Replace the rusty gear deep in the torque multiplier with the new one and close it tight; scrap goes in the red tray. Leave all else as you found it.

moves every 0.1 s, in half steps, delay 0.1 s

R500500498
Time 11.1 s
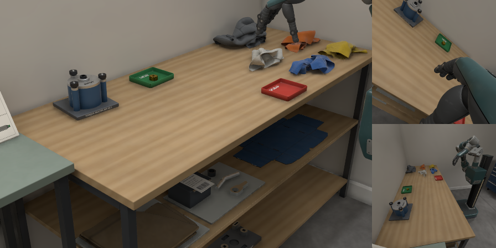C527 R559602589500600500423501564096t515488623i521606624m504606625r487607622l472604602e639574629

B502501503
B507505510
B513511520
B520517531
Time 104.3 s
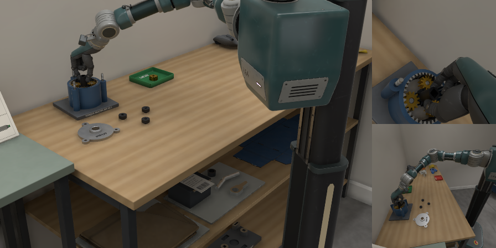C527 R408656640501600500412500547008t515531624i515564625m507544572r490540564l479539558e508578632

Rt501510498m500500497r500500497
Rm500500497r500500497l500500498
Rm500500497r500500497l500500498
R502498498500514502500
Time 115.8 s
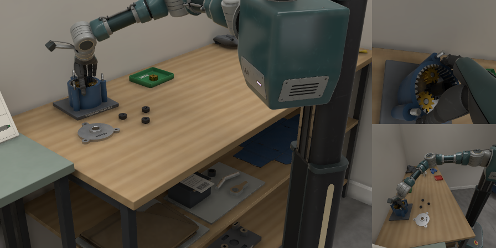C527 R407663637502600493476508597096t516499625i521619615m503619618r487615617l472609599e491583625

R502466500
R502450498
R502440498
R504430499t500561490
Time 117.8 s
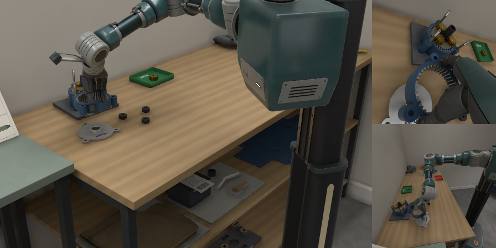C527 R424660593502600493479508597096t514499625i522618616m504619618r488615617l472609599e489583623

R512548471
R508522485502500500500
R505502495
hold
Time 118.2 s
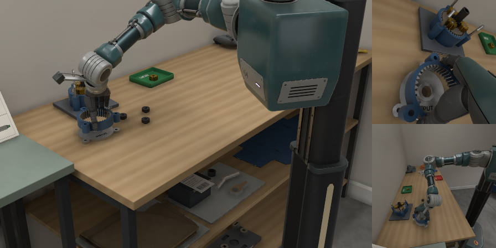C527 R425670588502600493479507597096t514499625i522618616m504619618r488615617l472611597e484587620

hold
hold
R500516498502502500500
R498536498
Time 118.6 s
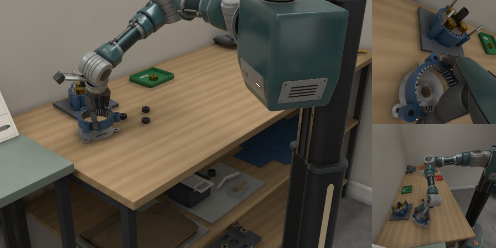C527 R426670588502600493479507597096t514499625i522618616m504619618r488615617l472611597e484587620

R500536498500502500500t502561491i498469508r502489503l500500501
R500520500
R504506501
Rr502487504l500498502
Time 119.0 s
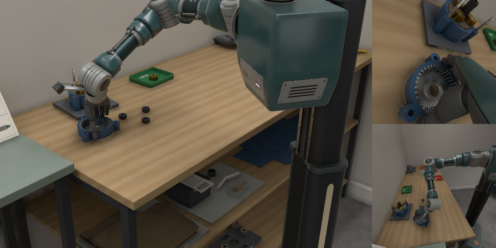C527 R425678588502600493480507598096t514499625i521618616m504619618r488614617l472611598e482590618

hold
Rl500501499
R502494498
hold
hold
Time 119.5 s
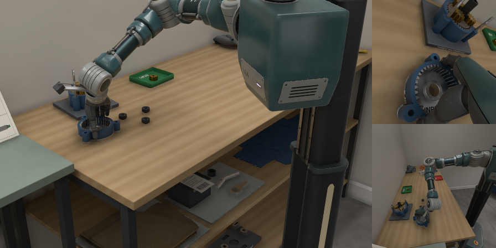C527 R425678588502600493480507598096t514499625i521618616m504619618r488614617l473609599e482590618

Rt503560492i497470508
hold
hold
R502494498
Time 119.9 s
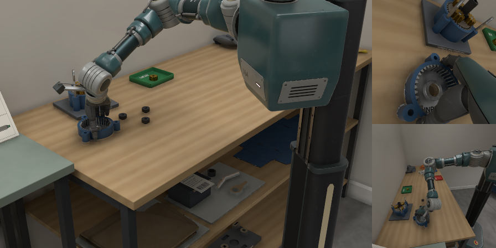C527 R425677588502600493480507598096t515499625i521618615m504618618r488614618l473609599e482590618

Rt501561491r502489503
Rt501558493i498471508m501478504
R502498498t500528501i499487505m500490502r501495502l500501499
Rt500499500i500500501m500501500r500501500l500501500
Ri500501499m500501499r500501499
Rt500499499i500501498m500502498r500502499l500503498
Rt500500499i500501498m500502498r500502498l500503498
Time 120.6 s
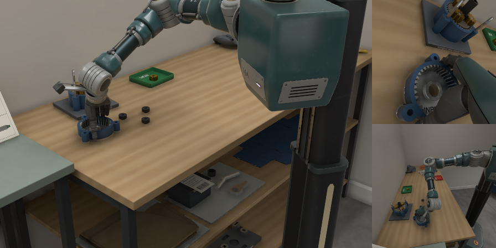C527 R425677588502600493480507598096t516495625i521620614m504620617r487615617l473609599e482590618

Rt500498499i500503498m500503498r500503498l500504497
Rt500484493i500508494m500508494r500509492l500507494
Rt498477489m500506495r500510492l498510490
Rt496480490i500505496m500503497l498508492
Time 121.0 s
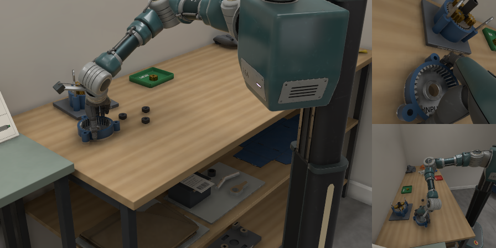C527 R425677588502600493480507598096t516487621i521626610m504626613r487622612l472616593e482590618

Rt499487492i500501499
Rt501493495i500499501
Ri500497503
R502490498
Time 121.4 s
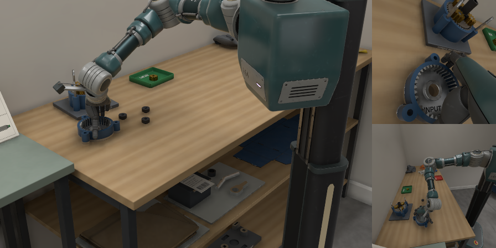C527 R425677588502600493480507598096t515468611i521628608m504627611r487627608l471622588e482590618

R502478498
R502464498
R502454498t500499500
R502462498
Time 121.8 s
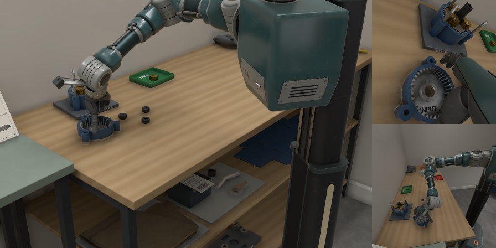C527 R425672588502600493480507598096t515468610i521626611m504627611r487627608l470622588e483588619

R502482498
R502494498
hold
hold
R499486506
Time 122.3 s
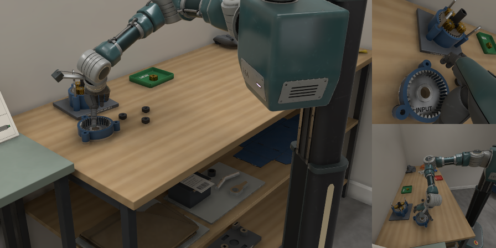C527 R425668588502600493480507598096t515467610i521626611m504627611r487627608l470622588e484587620

R496466518
R492444531
R488428541500498500500
R485424548
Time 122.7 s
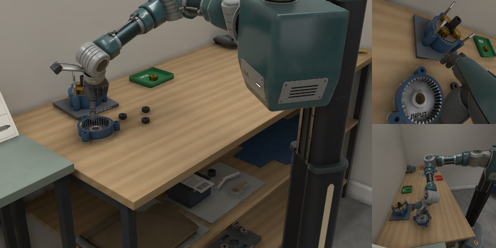C527 R424662592502600493480507598096t515467610i521626611m504627611r487627608l470622588e487585622

R482432556498498500500
R478450568
R475468577500498500500
R472484583
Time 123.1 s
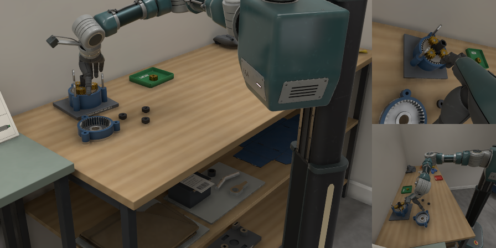C527 R419648604502600492479508597096t515467610i521626611m504627611r487627608l470622588e493581626

R471494589500498500500
R473500589
R472500587
R475498577502498502500
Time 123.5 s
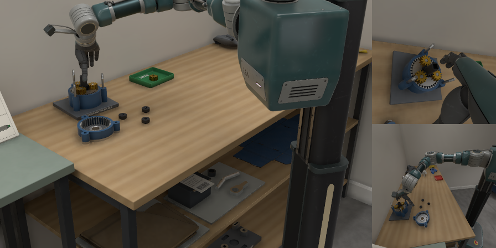C527 R413646621503600492477509597096t515467610i521626611m504627611r487627608l470622588e496580627

R481498560
R489498535
R496498512
hold
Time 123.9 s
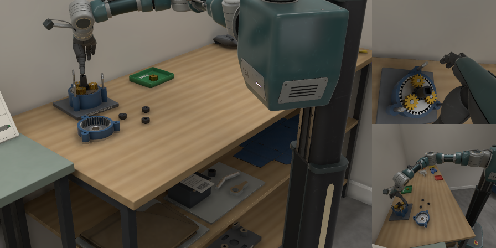C527 R408646637503600492476508597096t515467610i521626611m504627611r487627608l470622588e495581627

hold
R504522499
R502548500e487504494
R502560500e483506492
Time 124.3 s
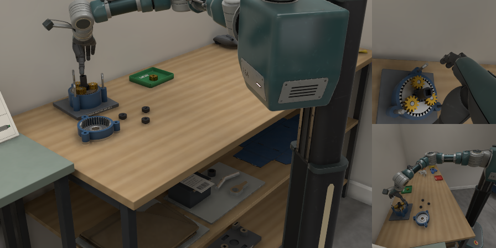C527 R407648637502600492476508597096t515467610i521626611m504627611r487627608l470622588e495581627

R500560498
R503562496
R504560499
R502546498
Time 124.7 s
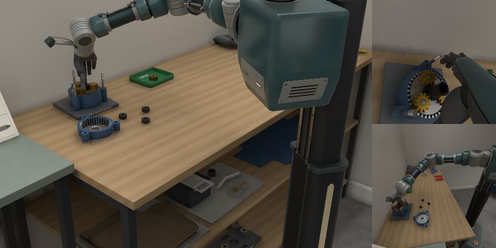C527 R407662637502600492476508597096t515467610i521626611m504627611r487627608l470622588e491583625

R502530498
R502514498
hold
hold
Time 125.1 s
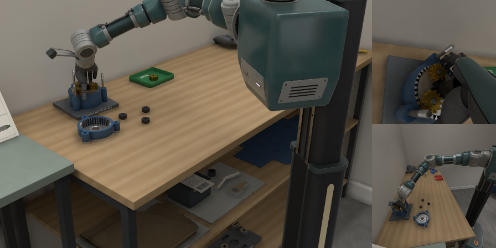C527 R407670637502600492476508597096t515467610i521626611m504627611r487627608l470622588e489585624

R504498499
Rt500503502i500498502m500497502r500498502l501497503
Rt500506504i500496504m500494504r500496504l501495505
Ri500495504m500495504r500495504l501495505
Ri500494504m500495504r500495504l500495505
